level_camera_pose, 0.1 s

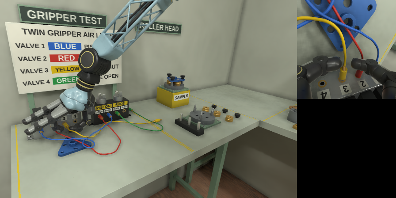R -289 338 581, -40 91 -11, -66 -37 -65, 16, tips 0 -21 158, 30 125 157, 0 18 161, -30 123 159. Camera 369, 2 33 95, 100 -5 0
R428585395460591489434463435016t500500500i500500500m500500500r500500500

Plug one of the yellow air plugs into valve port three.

R428584396460591488433462436014t500502500m500498500r500502498
